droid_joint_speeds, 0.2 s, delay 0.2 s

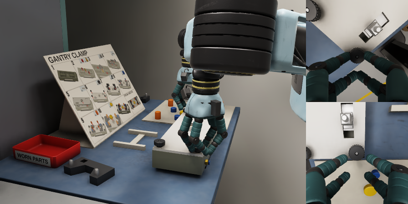R joints 94 51 -95 116 -89 87 -115, 425 -172 77, 0 1 -100, 100 -1 0, 31, tips 18 -24 131, 19 24 131, -19 21 130, -19 -21 130. L joints 109 57 -110 140 -87 80 -54, 315 160 75, 0 0 -100, -70 -71 0, 19, tips 21 18 131, 19 -18 131, -19 -4 127, -19 6 127. Torso joints 681. Base. Camera 200 833 370, 32 -91 -26, -94 -33 0

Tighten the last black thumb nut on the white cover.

[-0.02, -0.07, 0.02, -0.04, -0.04, 0.00, -0.68, 0.72, 0.000, 0.000, 0.000, 0.000, 0.000, 0.000, 0.000, 0.000, 0.000, 0.000, 0.000, 0.000, 0.00, 0.00, 0.00, 0.00, 0.00, 0.00, 0.00, 0.96, 0.000, 0.000, 0.000, 0.000, 0.000, 0.000, 0.000, 0.000, 0.000, 0.000, 0.000, 0.000, 0.000, 0.000, 0.000, 0.00]
